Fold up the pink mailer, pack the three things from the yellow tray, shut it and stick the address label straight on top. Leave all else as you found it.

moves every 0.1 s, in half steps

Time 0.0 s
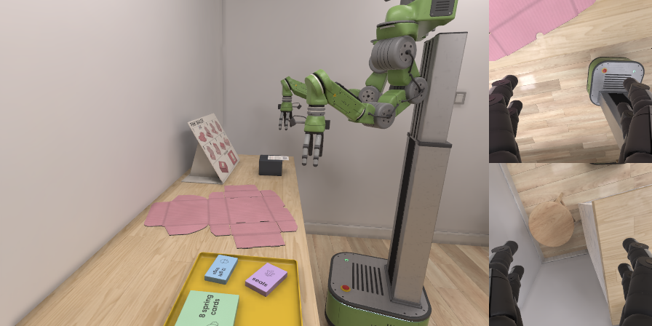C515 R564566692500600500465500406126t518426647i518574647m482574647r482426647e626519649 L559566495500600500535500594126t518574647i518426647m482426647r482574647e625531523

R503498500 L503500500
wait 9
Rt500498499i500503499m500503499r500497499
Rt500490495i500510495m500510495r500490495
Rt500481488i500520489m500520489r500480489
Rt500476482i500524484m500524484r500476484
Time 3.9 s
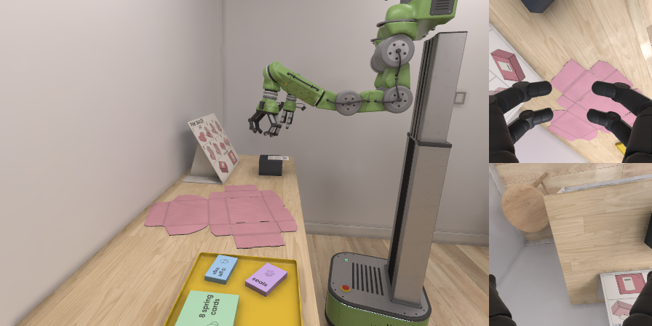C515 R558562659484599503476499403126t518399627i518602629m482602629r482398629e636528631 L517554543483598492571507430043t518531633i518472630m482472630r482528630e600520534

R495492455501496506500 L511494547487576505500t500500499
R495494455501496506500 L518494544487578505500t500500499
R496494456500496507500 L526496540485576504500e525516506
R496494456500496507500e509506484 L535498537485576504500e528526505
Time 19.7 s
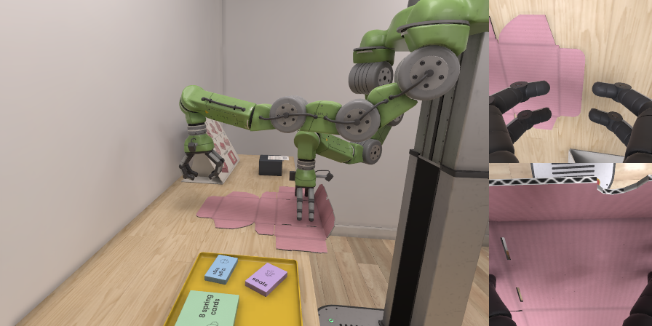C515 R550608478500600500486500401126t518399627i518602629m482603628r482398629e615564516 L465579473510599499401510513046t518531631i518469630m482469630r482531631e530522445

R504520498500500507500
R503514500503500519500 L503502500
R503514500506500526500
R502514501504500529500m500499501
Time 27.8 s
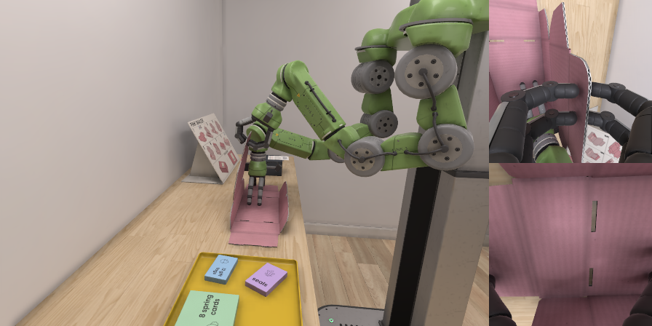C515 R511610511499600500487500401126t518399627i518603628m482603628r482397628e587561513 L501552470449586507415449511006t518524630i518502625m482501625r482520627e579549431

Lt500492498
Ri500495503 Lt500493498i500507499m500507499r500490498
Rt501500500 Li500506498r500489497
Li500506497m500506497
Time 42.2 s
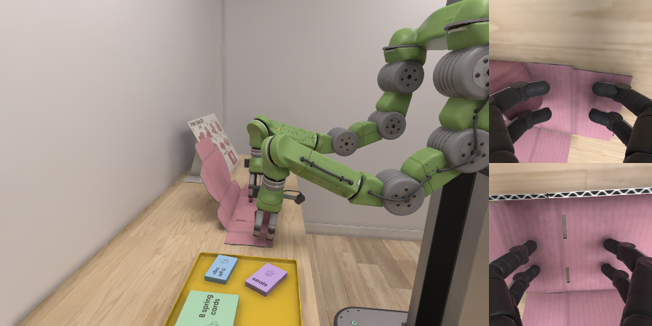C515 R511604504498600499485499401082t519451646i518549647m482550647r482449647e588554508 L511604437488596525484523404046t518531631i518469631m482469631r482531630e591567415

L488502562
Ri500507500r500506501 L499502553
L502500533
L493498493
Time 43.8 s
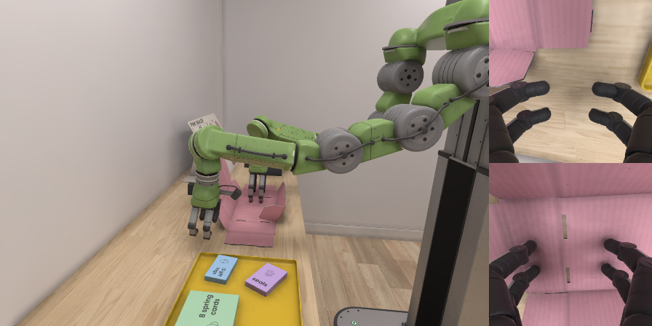C515 R511604504498600500485499401083t519451646i518550646m482550647r482450646e588554508 L471600427492598517485516402046t518531631i518469630m482469631r482531630e552540415

L522528525
Rr500506502 L551522514506500502500
L575520508513502499500
L586526513513504499500
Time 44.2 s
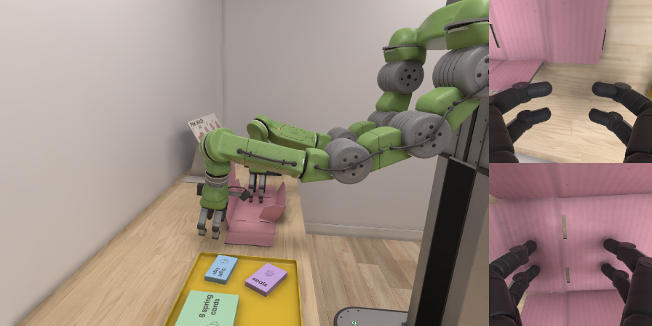C515 R511604504498600500485499401082t519451646i518549647m482550647r482449646e588554508 L476601430490597520486519403043t518531631i518472628m482469631r482531630e560549414

L582526526507502500500i500496504
L566512541i500496503
Ri500509500 L559508556499502502500
L540502562i500498501
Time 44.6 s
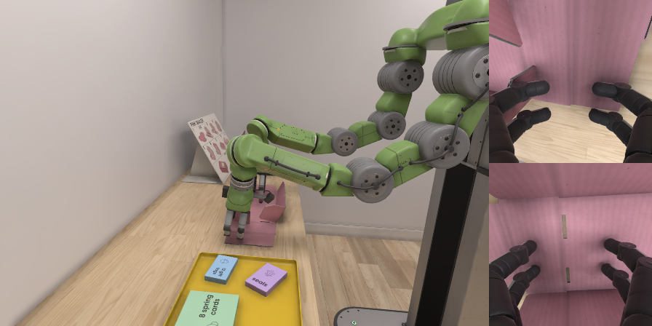C515 R511604504498600500485499401083t519451646i518550647m482550647r482450647e588554508 L494604438490596526484525404046t518531631i518469632m482469631r482531630e575560416

L524502563
L513502555
L503502534i500501499
L496498492
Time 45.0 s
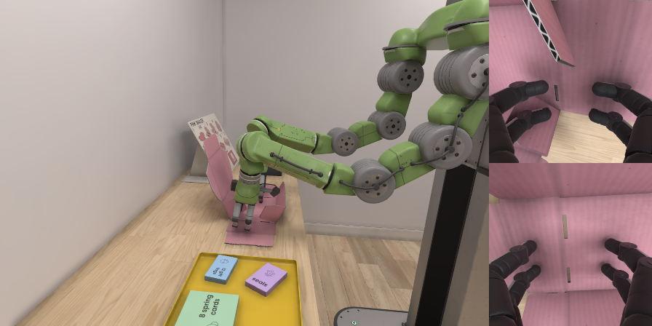C515 R511604504498600500485500401084t519451646i518551646m482550647r482450647e588554508 L498604449490596526484524404047t518531631i518468632m482469630r482531630e577562420

L494494452
Rr500505501 L495494426500500500500
L501494418497500498500
Ri500506501 L510492419490500490500
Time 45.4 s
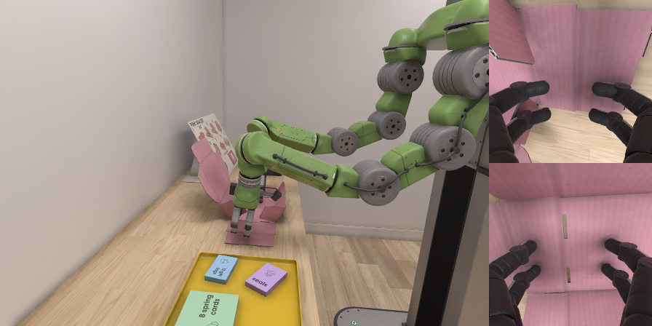C515 R511604504498600500485500401084t519451646i518550646m482550647r482450647e588554508 L498602435490596526484524404046t518531631i518469631m482469630r482531630e578561415

L514494427484498484500
L514498444481498485500
L511508464482500487500
Re506512499 L506522485486500492500e497488505
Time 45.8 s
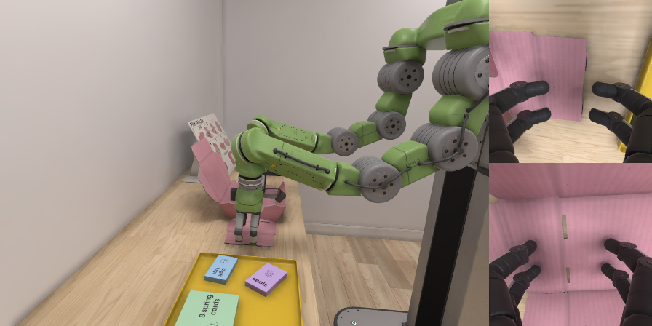C515 R511604504498600500485499401083t519451646i518550647m482550647r482450646e588554508 L501602422500599514487514402046t518531631i518469631m482469630r482531630e576558413

L500526500490500498500
L499518504493500500500
hold
hold
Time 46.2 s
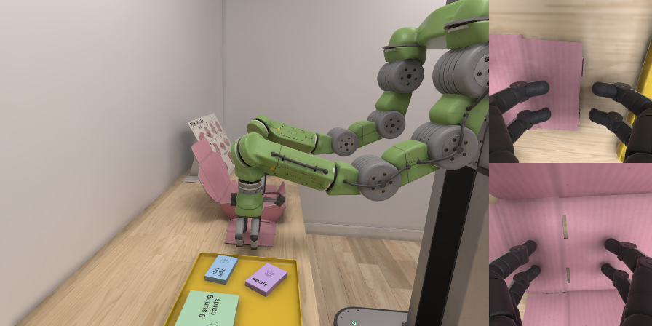C515 R511604504498600500485499401084t519451646i518550647m482550647r482450646e588554508 L502605422501600509487509401046t518531631i518469631m482469630r482531630e576558414

hold
hold
hold
L500502500
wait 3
R504530501
R504532501i500506500
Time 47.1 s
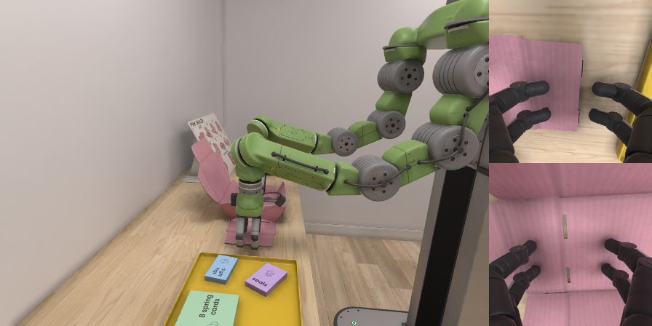C515 R511604504498600500485499401084t519451646i518551647m482550647r482450646e588554508 L502605422501600509487509401046t518531631i518469631m482469630r482531630e576558414

Rr500505502
R504534498
hold
R504534501i500506501r500505502
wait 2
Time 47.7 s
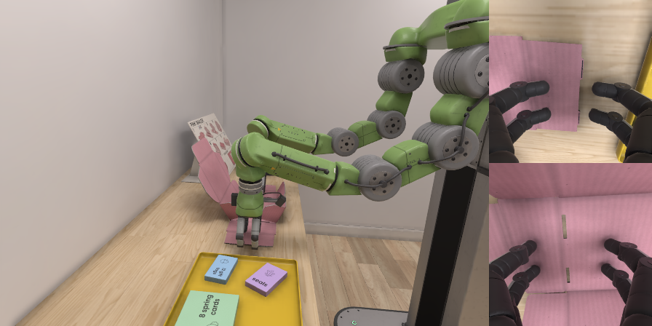C515 R511604504498600500485500401083t519451646i518550646m482550646r482450646e588554508 L502605422501600509487509401046t518531631i518469631m482469630r482531630e576558414

L498510503
L497518508
L496520512
L498518513
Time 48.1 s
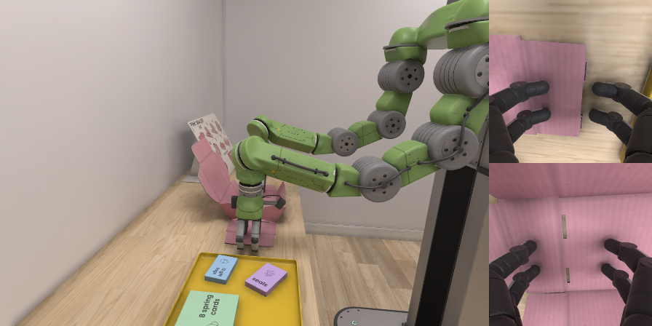C515 R511604504498600500485500401083t519451646i518550646m482550646r482450646e588554508 L502607423501600509487509401046t518531631i518469631m482469630r482531630e577559415

Rr500506502 L500512517
Ri500506502 L501506520
L501506520
L500504517
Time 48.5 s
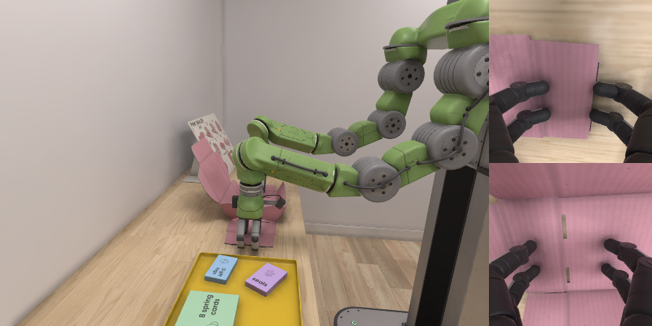C515 R511604504498600500485500401083t519451646i518550646m482550646r482450647e588554508 L502609426501600508487508401047t518532630i518469631m482469630r482532630e577559416

Ri500507501 L500500517498498499500i500501499m500501500
L500494514496498499500t500495500i500505499m500505499r500494499
Rr500507501 L500488514496500499500t500493498i500506498m500506498r500492498
L500484514493500500500
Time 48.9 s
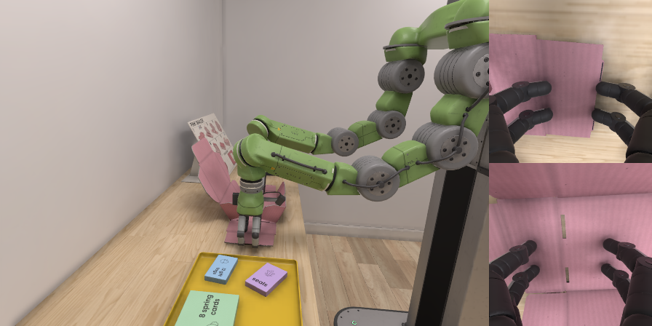C515 R511604503498600500485499401082t519451646i518549647m482550646r482449647e587554508 L503607427500600505488505401047t518536632i518472630m482472630r482535631e577559417

Ri500508501r500508501 L500482517488500499500
L501482523487500501500t500494498i500499500m500499500r500493498
Ri500509500 L502482526484500501500t500495499i500498501m500498501r500495499
Rr500509501 L502484528484502501500i500497501m500497501
